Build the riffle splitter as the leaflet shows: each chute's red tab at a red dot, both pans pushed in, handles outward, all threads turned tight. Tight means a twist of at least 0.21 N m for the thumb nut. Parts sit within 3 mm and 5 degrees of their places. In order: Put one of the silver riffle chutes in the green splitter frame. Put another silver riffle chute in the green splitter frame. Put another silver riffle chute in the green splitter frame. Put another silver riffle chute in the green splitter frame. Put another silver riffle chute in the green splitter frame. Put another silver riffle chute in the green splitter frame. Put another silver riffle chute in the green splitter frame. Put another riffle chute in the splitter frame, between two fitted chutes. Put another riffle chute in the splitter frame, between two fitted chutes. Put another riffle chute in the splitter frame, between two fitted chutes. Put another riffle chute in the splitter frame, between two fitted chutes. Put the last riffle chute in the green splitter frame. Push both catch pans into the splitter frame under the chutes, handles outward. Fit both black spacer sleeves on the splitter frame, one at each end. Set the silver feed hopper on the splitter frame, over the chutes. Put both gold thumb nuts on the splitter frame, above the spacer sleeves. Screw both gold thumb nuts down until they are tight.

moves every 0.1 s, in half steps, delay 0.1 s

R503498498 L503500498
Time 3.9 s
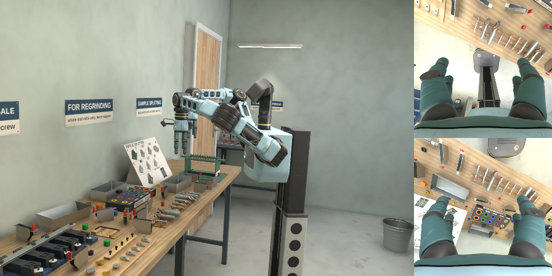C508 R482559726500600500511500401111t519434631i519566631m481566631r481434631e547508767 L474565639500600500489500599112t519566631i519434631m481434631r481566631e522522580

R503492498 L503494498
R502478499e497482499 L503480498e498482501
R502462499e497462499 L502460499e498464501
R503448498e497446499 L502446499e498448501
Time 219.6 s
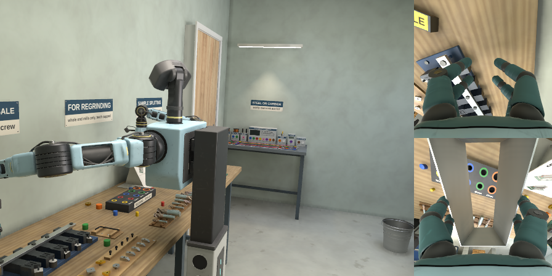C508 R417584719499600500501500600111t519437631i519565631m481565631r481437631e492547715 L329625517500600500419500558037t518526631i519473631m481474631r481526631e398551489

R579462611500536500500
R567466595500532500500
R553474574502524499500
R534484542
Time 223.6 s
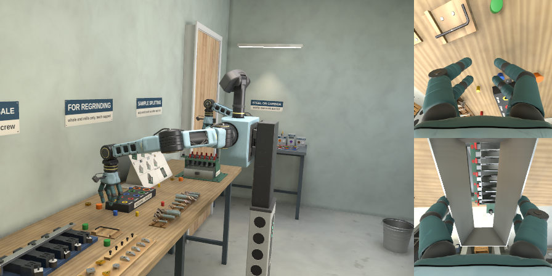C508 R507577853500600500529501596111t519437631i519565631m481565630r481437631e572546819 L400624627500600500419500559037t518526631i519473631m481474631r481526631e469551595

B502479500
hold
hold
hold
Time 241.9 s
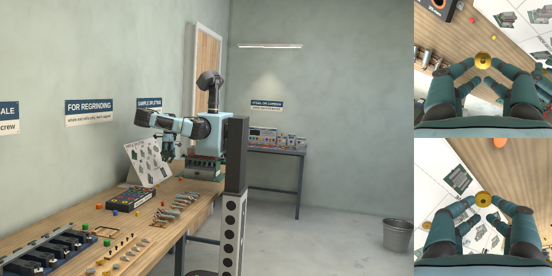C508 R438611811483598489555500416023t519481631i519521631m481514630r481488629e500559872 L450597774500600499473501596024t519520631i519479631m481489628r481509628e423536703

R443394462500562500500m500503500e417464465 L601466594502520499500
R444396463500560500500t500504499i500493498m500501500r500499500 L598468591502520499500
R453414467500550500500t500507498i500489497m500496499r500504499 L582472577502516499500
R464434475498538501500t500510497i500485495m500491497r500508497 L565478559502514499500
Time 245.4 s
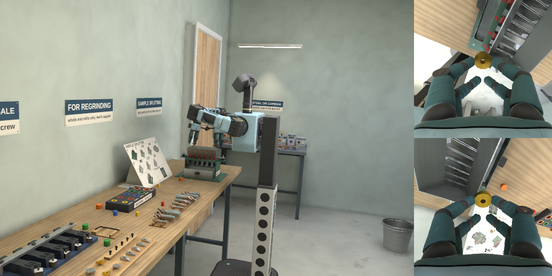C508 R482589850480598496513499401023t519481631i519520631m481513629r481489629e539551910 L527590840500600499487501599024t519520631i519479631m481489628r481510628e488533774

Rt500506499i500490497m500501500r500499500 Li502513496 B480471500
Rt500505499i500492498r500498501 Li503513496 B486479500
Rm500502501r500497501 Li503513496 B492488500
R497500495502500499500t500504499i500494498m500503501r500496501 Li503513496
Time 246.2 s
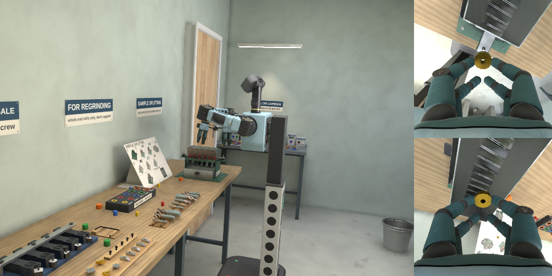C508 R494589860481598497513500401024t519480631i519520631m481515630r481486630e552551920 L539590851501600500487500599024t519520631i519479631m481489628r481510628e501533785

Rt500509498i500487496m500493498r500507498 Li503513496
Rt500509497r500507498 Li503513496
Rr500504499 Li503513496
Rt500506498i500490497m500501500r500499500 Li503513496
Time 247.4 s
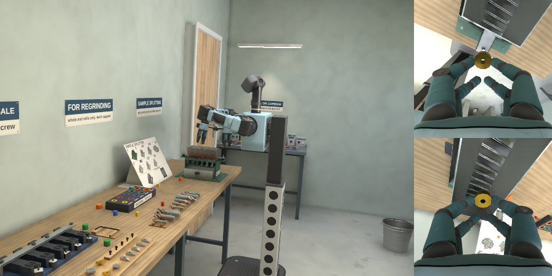C508 R492589861481598497513499401023t519480631i519520631m481514630r481487630e551551920 L540593851500600499487501599024t519520631i519479631m481489628r481510628e501534786

R388498534t500505499 L504542500i504513496
R381500535 L503530498i504513496
R388520531t500506499i500490497m500499500r500501500 Li504513496
R402546527 L502506496i504513496
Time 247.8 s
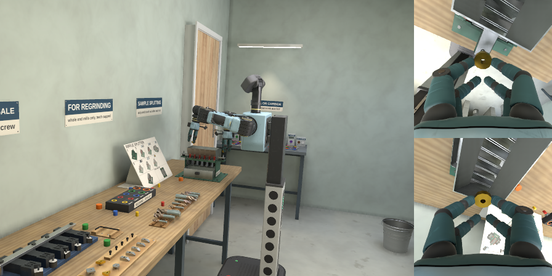C508 R475589867481598497514499401023t519480631i519520631m481513629r481488629e545551914 L541601852500600499487501599024t519520631i519479631m481489628r481510628e501537787

R432560519 Li504513496
R462556511t500505499i500492498m500501501r500499501 Li504513496
R486540504500500504500t500504499i500494498m500503501r500497501 Li504513496
R497526499i500495498m500504501r500496501 Li504513496
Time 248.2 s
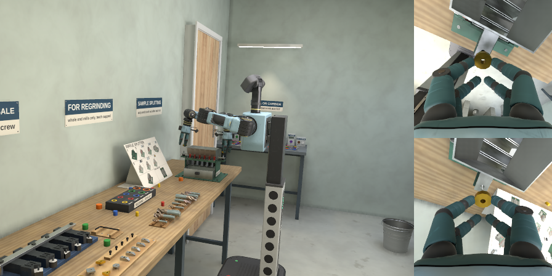C508 R461597871481598497513499401023t519480632i519520631m481512629r481489629e539553908 L541602851500600499487501599024t519520631i519479631m481489628r481510628e501538787

R500512500t500503499i500496499m500504501r500496501 Li504513496
Li504513496
Ri500495499 Li504513496
Rt500504499i500493498m500499500r500501500 Li504513496
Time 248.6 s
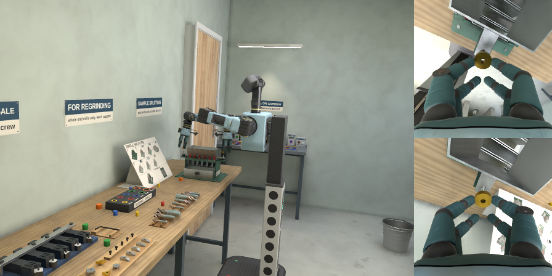C508 R460601871479598497514500401024t519480632i519521631m481516630r481485630e539555908 L541602851500600500487501599024t519520631i519479631m481489628r481510628e501538787

Rt500505498i500491497m500497499r500503499 Li504513496
Li504513496
R502500496i500492498 Li504513496
R504502495501502502500t500506498i500491497m500498499r500502499 L501502497i504513496
R504508495t500507498i500488497m500496499r500504499 L501508497i504513496
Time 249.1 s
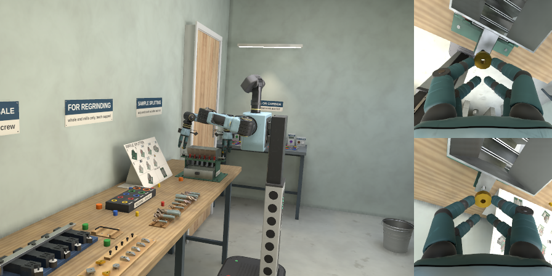C508 R460601871479598497514500401023t519481631i519520631m481514629r481487629e540555908 L541602851500600500487501599024t519520631i519479631m481489628r481510628e501538787

R503514498t500508498i500487496m500496499r500504498 L502514496i504513496
R502518499503500501500m500496499 L502518496i504513496
R502520499t500507498i500489496m500499499r500501499 L502522496i504513496
R502522496t500506498i500491497m500502500r500498501 L501522497i504513496
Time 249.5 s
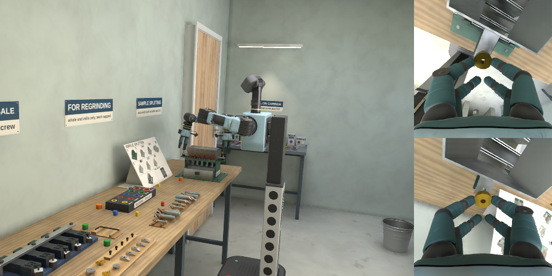C508 R460603871479598498513500401023t519481631i519520631m481511628r481491628e540556908 L541604851500600499487501599024t519520631i519479631m481489628r481510628e501539787

R502522496t500505499i500492498m500504502r500496502 L501524497i504513496
R502520496t500504499 L501520497502500499500i504513496
Rm500502501 Li504513496
Ri500493498m500502500 Li504513496
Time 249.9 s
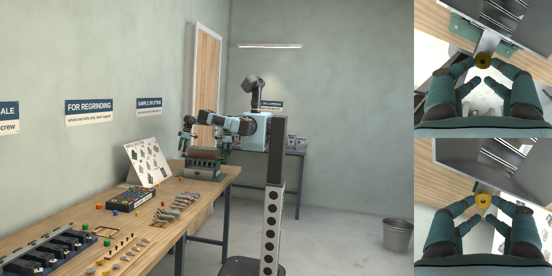C508 R460607871479598498513501401023t519481631i519520631m481513629r481488629e540557908 L541608851501600500487500599024t519520631i519479631m481489628r481510628e501540787

Rm500502500r500498500 Li504513496
Rt500504499i500494498 Lt499493498i504513496
Ri500493498r500499500 Li504512496
Rt500506498i500490497m500497499r500503499 Li504512496
R502500499500512500500t500507498i500488497m500495499r500505499 L504500495500512500500i504512496
R503500501500528500500 L503500494500528500500i504512496
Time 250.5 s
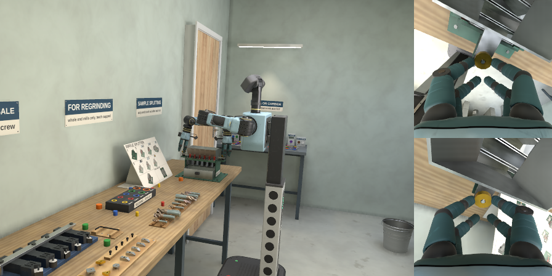C508 R460608871479598498513501401023t519480631i519520631m481515630r481486629e540558908 L540609851501600500487500599024t518520631i519480631m481489628r481510628e501541787

R502500503500540500500m500498499r500502499 L504500491500540500500i504512496
R502500503500546500500t500505498i500491497m500501500r500499500 L503500489500546500500i504512496
R503500505500548500500t500504499i500493498m500504501r500496501 L501500490500548500500i504512496
R505500504501546502500i500495498 L501500490500546500500i504512496
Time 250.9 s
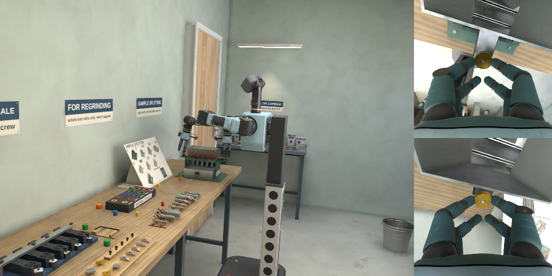C508 R460608872479598502493501400023t519480631i519520631m481511628r481490628e539558907 L541609850501600500506500600024t518520631i519480631m481489628r481510628e500541787

R504498502501534502500t500505499i500493498m500502501r500498501 L500498493500534500500i504512496
Rt500507498i500490497m500498499r500502499 Li504512496
R502500499500508500500i500488497m500496499r500504499 Li504512496
Ri500489497r500503499 Li504512496
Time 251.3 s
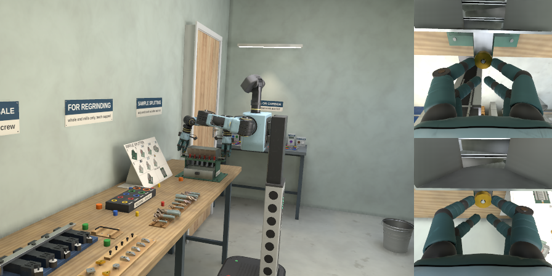C508 R461608873479598507472501404023t518481631i519520631m481514629r481487629e539558907 L540609849501600499528500596024t518520631i519480631m481489628r481510628e500541786

Rm500499500r500501500 Li504512496
Rt500506498i500491497m500501500r500499500 Li504512496
Rt500503499i500495498 Lt500496499i502507498
R502498499t500501500i500499500m500501500r500499500 Lt500499500i500501500
R497498499499500498500t500498500i500502500m500501500r500499500 L505500497t500502500i500498500m500498500r500502500
R488504503497500490500t500496500i500504500m500503500r500497500 L512504493501502502500t500504500i500497500m500496500r500504500
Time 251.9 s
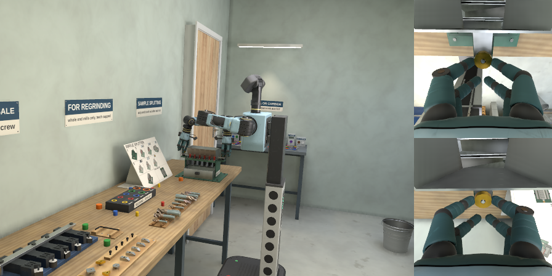C508 R461608873480598507471501404024t518480631i519521631m481512629r481489629e539558906 L541609849501600499528500596026t518520631i519479631m481489628r481510628e500541786

R476506498495498487500t500492500i500507500m500510501r500489501 L521506497t500508500i500493500m500489501r500512501
R468506482t500492500i500507500m500513502r500486502 L530506512m500487502r500514502
R475502469t500496500i500504500m500512502r500488502 L526502524i500496500m500488502r500513502
R496500470r500492501 L510500524
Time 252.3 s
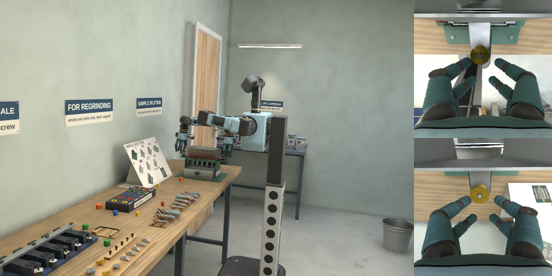C508 R456609872486599504472500404039t518472631i519527631m481522630r481479630e535557901 L544610850500600500529500596039t518528631i519473631m481479630r481521630e501542788

R517498478r500495501 L488500519t501500500m500495501r500505501
R532498479 L473500518
R538498473t501505499m500502500 L466500520i500505499
R537500469t501509499 L465498523i500511498
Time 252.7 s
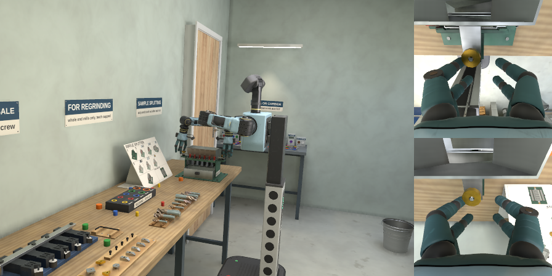C508 R458609869485599505472500404048t517463632i519528631m481527631r481473631e535558900 L542610854501600499528501596051t519528631i519461632m481473631r481527631e502542790

R535500484t502513498 L468498505i500516498
R532498535t501516498 L470498457i500520498r500501500
R523498570t500515498 L479498422i500520497
R504498570t500505499i500494499m500494499r500505499 L499500427i500510498
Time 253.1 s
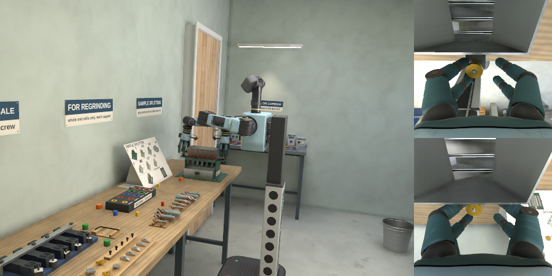C508 R464609870485599504472500404037t519474630i519528631m481528631r481472631e537558904 L537610852500600500529500596040t519528631i519472631m481472631r481528631e501542788

R487498545t499497501i500500499m500500501r500499500 L519500449i500499500
R474498527t500494501i500501500m500501500r500499500 L532500467i500494501
R467498526i500495499 L537500469t499493499
R470498527t500498500i500488499 L532500467t498488499i500496501
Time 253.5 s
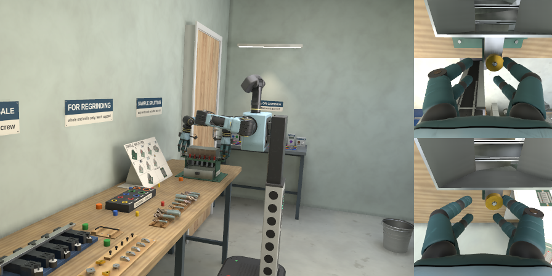C508 R461609878486599503472499404051t519473631i519541632m481528631r481473631e539558906 L540610844500600501529499596049t519539632i519474630m481472631r481528631e498541781

R473500505i500483499 L527500487t499485498
R473500453i500481498 L528502539t500485498
R478500420i500482498 L524500576t500489498
R497498428i500493499 L509500571t500497499
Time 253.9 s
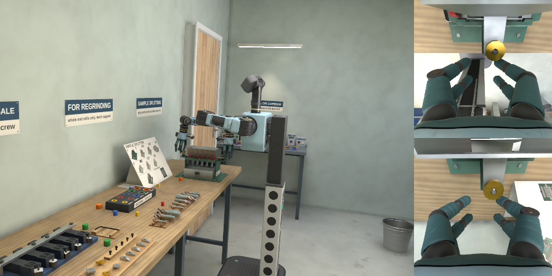C508 R456609874486599504472500404035t519472631i519524630m481528631r481472631e535557900 L544610848500600499529500596035t518523630i519472631m481472631r481528631e501542787

R519498454i500502500 L489500544t500504501
R532498472i500506501 L475500524t500506501
R538500470 L466500520i500505500
R537500469t501508499 L465498523i500510499
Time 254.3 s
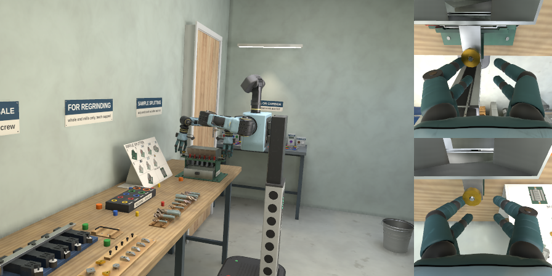C508 R459609869485599505472501404047t518462632i519526631m481528631r481472631e535558901 L542610854501600499528501596051t518527631i519460632m481472631r481528631e502543790

R533500485t501512499 L466498506i500516499
R530500536t500515499 L468498458i500520498
R524498572t500514498 L478500423i500520497
R506498569t500507499 L499500427i500510498
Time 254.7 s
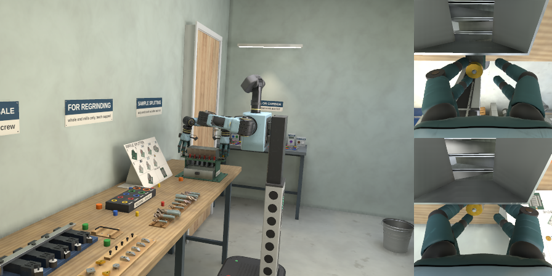C508 R464609870485599504472500404037t519474631i519528631m481528631r481472631e537559904 L536610852500600500529500596039t518528631i519473631m481472631r481528631e501543788

R486498543t500498500 L519500449i500499500
R471498526t500495501 L534498466t500499500i500494501
R467498526 L536500467t500493500
R470500527i500488499 L532500467t500488499
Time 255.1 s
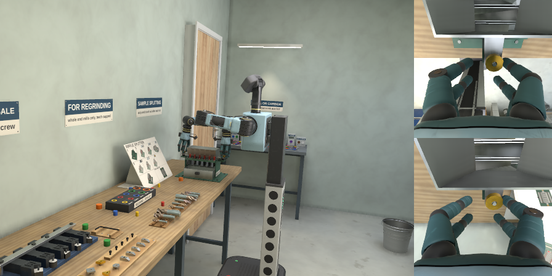C508 R461609878486599503472499404051t519473631i519541632m481528631r481472631e539558906 L540610844500600501529499596049t519538632i519474631m481472631r481528631e498541781

R475500512t500499500i500483498 L526500480t500485499
R480500477i500480498 L522500517t500484498
R486498453i500481497 L516500544t500488498
R493498456i500486498 L512500540
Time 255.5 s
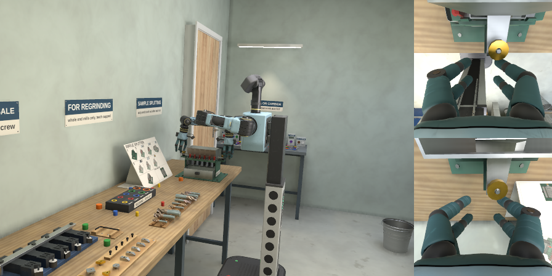C508 R457610877486599504472500404036t519472631i519525630m481528631r481472631e536558902 L544610845500600500529500596034t518523630i519473631m481472631r481528631e499542785

Ri500499500 Lt500502500
Ri500506501 L505498504t500506501
Ri500508501 Lt500506501
Ri500506501 Lt500504501
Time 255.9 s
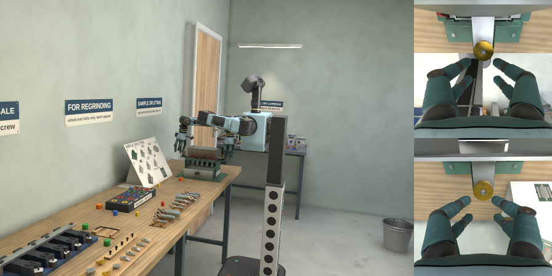C508 R456609874486599504472500404035t519472631i519524630m481528631r481472631e535558901 L544610848500600499529500596037t518525630i519473631m481472631r481528631e501542787

hold
R498498485 L506500510
R492498467 L512498528
R499498463 L504498530
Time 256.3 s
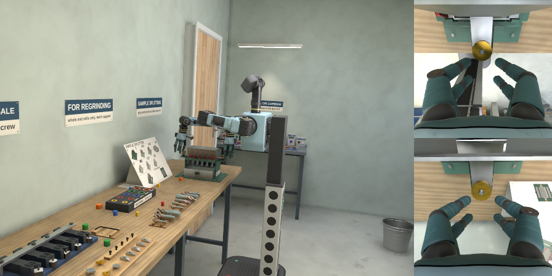C508 R456609873486599504472500404039t519472631i519528631m481528631r481472631e535558900 L545610849500600500529500596039t518528631i519473631m481472631r481528631e501542787

R513498471 L488498523
R529498478 L473500518
R539498475 L466500518i500501500
R541500471t501506499 L465500523i500507500
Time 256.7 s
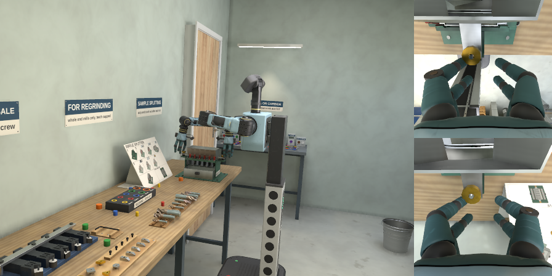C508 R457609869485599505472500404046t518465632i519528631m481528631r481472631e534558899 L543610853501600499528501596048t518528631i519464631m481472631r481528631e502542790

R538500470t501511499 L468500521i500512499
R533498509t501515499e520496530 L471500482i500517499
R530498559t500516498 L472500433i500520498
R514498575t500512498 L486500420i500518498
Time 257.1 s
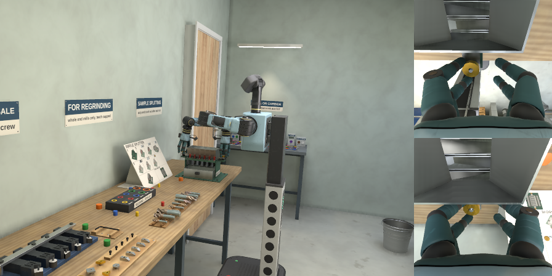C508 R464609870485599504472500404037t519474631i519528631m481528631r481472631e538558906 L537610852500600500529500596040t518528631i519472631m481472631r481528631e500542786

R494498557499502498500t500501500 L508498439i500504499
R477498532t500495501 L528498460i500497500
R469498525 L536500467i500494501
R469498525i500490499 L536500467t499490499
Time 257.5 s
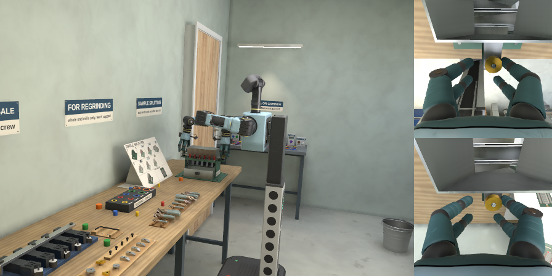C508 R462609878486599503472499404050t519474631i519540632m481528631r481472631e539557907 L539610844500600501529499596048t519538632i519475630m481472631r481528631e498541781

R472500523i500485499 L529500471t499486498
R473500481i500481498 L526500513t500485498
R473500430i500481498 L527500565t501487498
R486500418i500485497 L516500579
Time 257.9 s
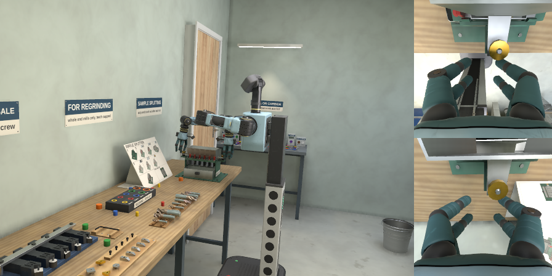C508 R457610878486599504471500404040t519473631i519529631m481528631r481472631e537557904 L543610844500600500529500596037t518526630i519473631m481472631r481528631e498541782

R508498439i500499500 L498500557t500501500
R526498466i500505501 L481500530t500505501
R537498472t500501500 L468500521t500506501
R537498469t500506499i500505501 L465500523i500507499
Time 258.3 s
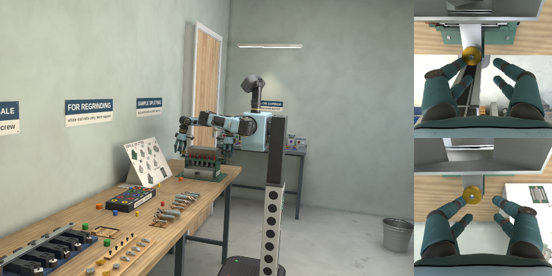C508 R458609869486599505472500404043t518465632i519525631m481528631r481472631e534557899 L543610853501600499529501596046t519525630i519463632m481472631r481528631e502542790

R536500470t501511499 L467500522i500513498
R533500509t501514498 L469498483i500518498
R530500559t500516498 L472498433i500520498
R514498575t500512498 L487498419i500517497
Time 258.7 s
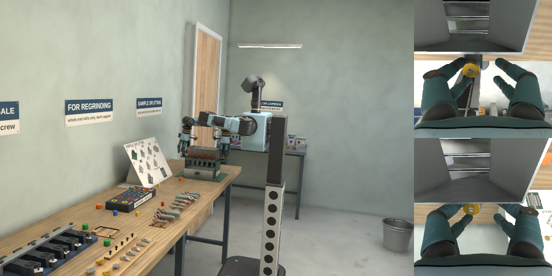C508 R463610868485599504472500404040t519471631i519528631m481528631r481472631e537558903 L537610854500600500529500596043t519528631i519469631m481472631r481528631e502543789

R494498557t500501500 L510500438i500503500
R478498534t500496501 L528500460i500496501
R469498525t500495501 L537500469
R469498525i500490499 L536500467t499491499i500496501
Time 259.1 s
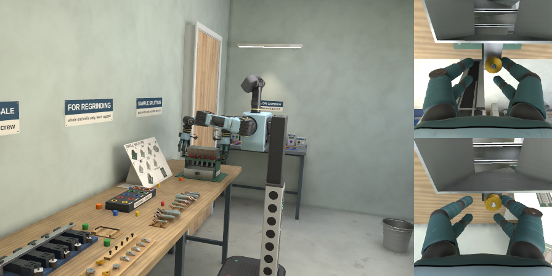C508 R462609877486599503472499404047t519474631i519538632m481528631r481472631e540558908 L538610845500600501529499596046t520538632i519475631m481472631r481528631e498542781

R472500523t500498500i500485498 L530500468t499486499
R473500481i500482498 L528500512t499484499
R473500430i500481497 L529502564t500486498i500499500
R486500418i500485497 L517500580
